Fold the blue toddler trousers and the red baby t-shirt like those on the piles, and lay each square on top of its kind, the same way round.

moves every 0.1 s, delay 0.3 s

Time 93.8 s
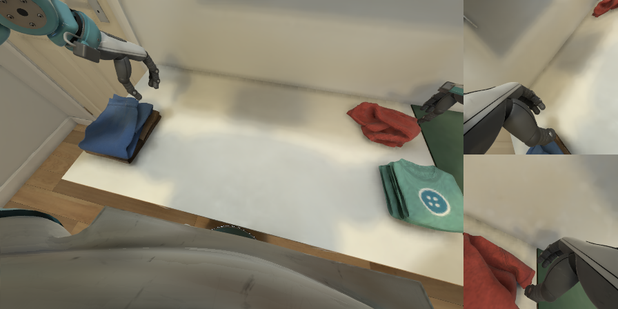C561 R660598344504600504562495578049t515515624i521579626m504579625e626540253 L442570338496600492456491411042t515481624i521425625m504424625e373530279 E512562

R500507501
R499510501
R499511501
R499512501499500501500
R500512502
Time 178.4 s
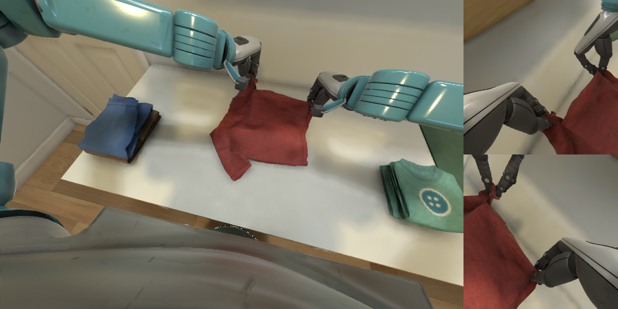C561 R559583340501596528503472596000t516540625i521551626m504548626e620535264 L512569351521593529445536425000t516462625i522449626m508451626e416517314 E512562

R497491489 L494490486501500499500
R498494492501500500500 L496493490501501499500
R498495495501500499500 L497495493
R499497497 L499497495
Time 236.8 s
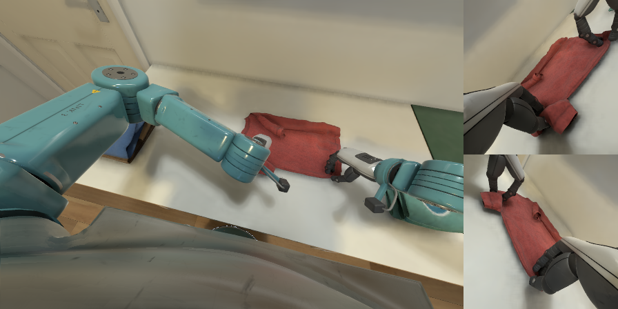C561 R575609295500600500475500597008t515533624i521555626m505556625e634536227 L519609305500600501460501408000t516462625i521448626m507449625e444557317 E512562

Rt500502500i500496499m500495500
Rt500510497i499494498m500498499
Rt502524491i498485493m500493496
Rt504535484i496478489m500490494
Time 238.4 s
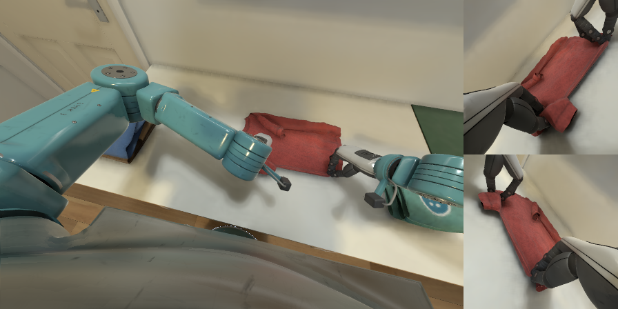C561 R575608296500600498475502597000t515538625i521545624m507548625e633536228 L519608305499600499460499408000t515462625i521448626m507449625e445556317 E512562

R501492503496502499500 L501490505497499501500
R501492504496503499500 L501490506497499501500
R502492505495503499500 L501490507496499502500
R503492507494504499500 L502489509495499503500
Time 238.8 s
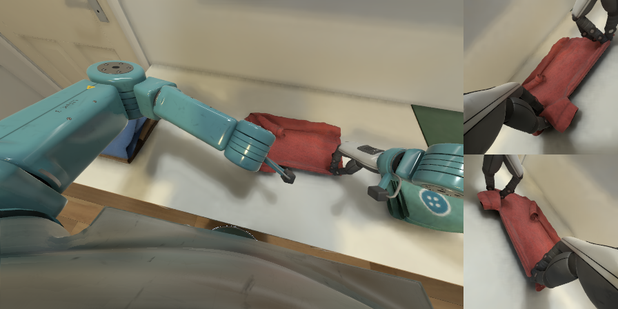C561 R575605297502600494478507597000t515538625i521545624m507548625e633534230 L519604306498600495461495408000t515462625i521448626m507449625e444554317 E512562

R503491509493504499500 L502488511494499502500
R503492511493505499500 L503489514493499502500
R504493513492505499500 L503491516492498503500
R504495514492506499500 L504494517492498503500e502491502
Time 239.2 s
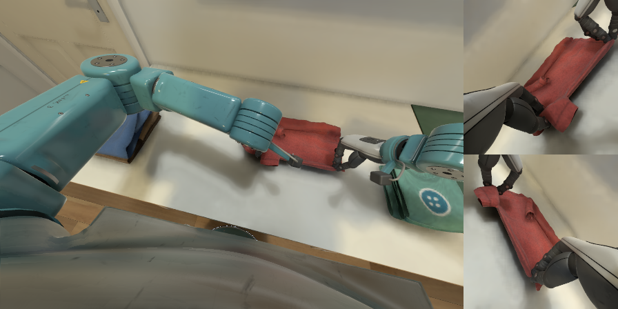C561 R576601299502599486483515597000t515539625i521545624m507548625e633532234 L520600309495599489463488408000t515462625i521448626m507449625e444552318 E512562

R503498514492506499500 L504497518492498503500
R503501514491505499500 L503501518492498503500
R504504514491505499500 L503504518492498503500
R504505513491505499500 L503506516492498503500
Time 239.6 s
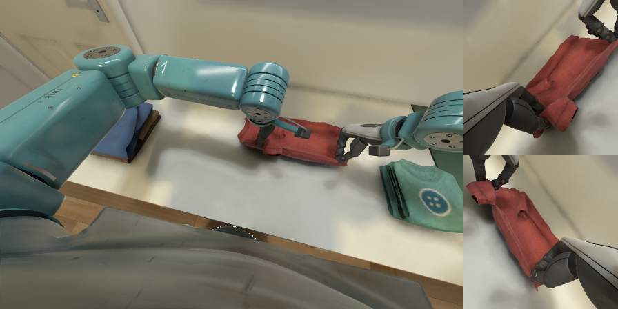C561 R577598304502597474491526596000t515539625i521546624m507548625e630529242 L521596316492597477466476409000t515462625i521448626m507449625e444548319 E512562

R503506512492504500500 L503507514493498503500
R502505510494503500500 L503507512494498502500
R501506508495503500500 L503507510495499501500
R501506506495503500500 L502507509496499501500
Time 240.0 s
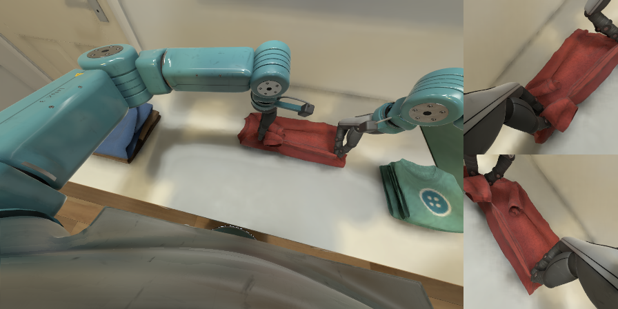C561 R579600309501592461498539592000t515539625i521546624m507548626e627527251 L522598322488593465470463412000t515462625i521448626m507449625e446548319 E512562

R502506506496502500500 L501507507496499501500
R502505505497502500500 L501507506497500501500
R501505504498502500500 L501506504498500501500
R500505503498501500500 L501506503498499501500
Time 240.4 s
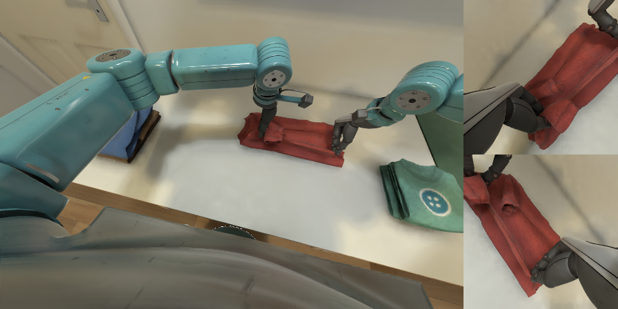C561 R579602312499589454502546589000t515539625i521546624m507548626e624527257 L523601326487590458472456414000t515462625i521448626m507449625e449549318 E512562

R500504502498501500500 L501505503498499501500
R501503502 L500504503
hold
hold
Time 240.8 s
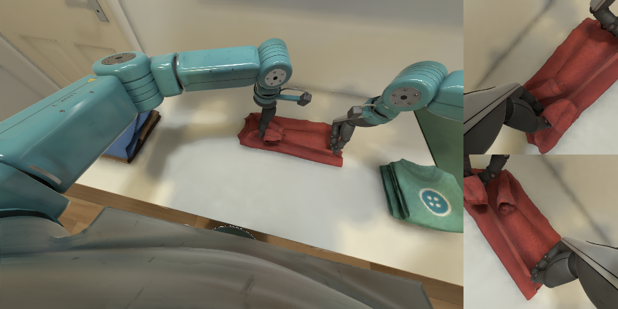C561 R579604313498587451503549587000t515539625i521546624m507548626e622528260 L524603328486588455474453416000t515462625i521448626m507449625e451550318 E512562

hold
hold
R500500500499500500500
hold
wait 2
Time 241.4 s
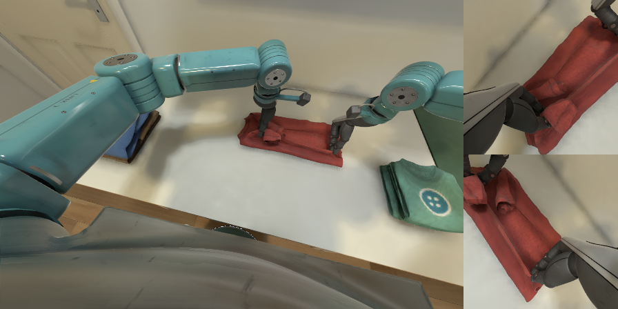C561 R580605314498587450504550587000t515539625i521546624m507548626e622529260 L524604328486588454474452416000t515462625i521448626m507449625e451551317 E512562

hold
hold
L500500500499500500500
hold
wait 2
